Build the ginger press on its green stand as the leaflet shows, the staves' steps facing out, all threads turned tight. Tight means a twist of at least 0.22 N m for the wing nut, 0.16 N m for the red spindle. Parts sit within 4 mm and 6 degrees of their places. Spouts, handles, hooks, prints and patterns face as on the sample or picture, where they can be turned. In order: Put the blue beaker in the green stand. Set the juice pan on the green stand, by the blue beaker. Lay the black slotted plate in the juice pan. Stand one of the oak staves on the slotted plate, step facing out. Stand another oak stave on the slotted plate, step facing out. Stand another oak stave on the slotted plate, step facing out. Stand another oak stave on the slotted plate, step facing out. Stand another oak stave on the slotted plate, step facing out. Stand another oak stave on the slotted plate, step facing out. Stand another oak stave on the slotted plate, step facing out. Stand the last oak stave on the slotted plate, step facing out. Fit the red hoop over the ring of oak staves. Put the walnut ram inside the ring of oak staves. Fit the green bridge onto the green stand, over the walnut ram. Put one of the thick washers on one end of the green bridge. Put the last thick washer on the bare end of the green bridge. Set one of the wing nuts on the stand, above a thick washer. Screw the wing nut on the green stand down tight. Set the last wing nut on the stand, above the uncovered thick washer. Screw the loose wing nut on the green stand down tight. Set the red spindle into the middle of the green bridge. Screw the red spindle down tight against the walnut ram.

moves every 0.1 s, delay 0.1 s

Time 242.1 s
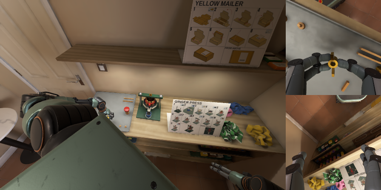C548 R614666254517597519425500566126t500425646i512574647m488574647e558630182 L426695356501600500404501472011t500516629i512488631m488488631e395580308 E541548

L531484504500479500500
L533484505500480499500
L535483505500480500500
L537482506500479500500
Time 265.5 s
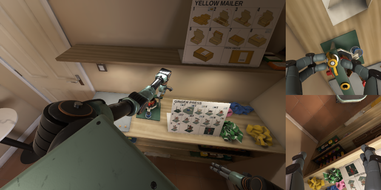C548 R614666254517597519425500566126t500425646i512574647m488574647e557630181 L541659391500600500444500417031t500524630i512476631m488477631e494600326 E541548

hold
hold
L499497499
L499492499
L497487499
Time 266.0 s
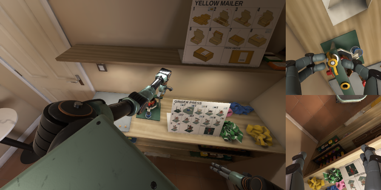C548 R614666254517597519425500566126t500425646i512574647m488574647e557630181 L541659391500600500444500417033t500526630i512475631m488476631e494600326 E541548

L492486501
L483489503500499500500
L470490507
L459491510500498500500
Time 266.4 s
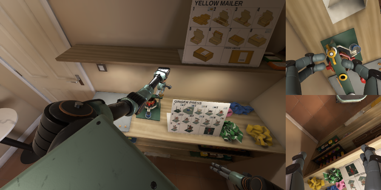C548 R614666254517597519425500566126t500425646i512574647m488574647e557630182 L537654392500600500444500417033t500526630i512475631m488476631e492601327 E541548

L451492512500498500500
L449494512500498500500t500498500m500501500
L451496511500498500500t500494498i500504498m500504498
L456497509500498500500t500498500i500501500m500501500
